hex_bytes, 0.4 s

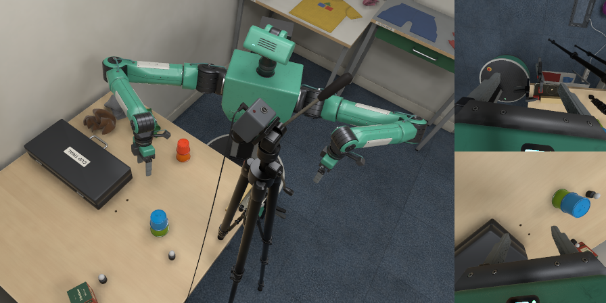R -208 1212 767, -2 95 -30, 52 -24 -82, 78. L 507 1127 743, 0 100 1, -64 0 -77, 110. Base. Camera 1418, 9 81 58, 99 -11 0

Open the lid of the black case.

77E4C67DC7666EBB165DD800800800800800800000800800800
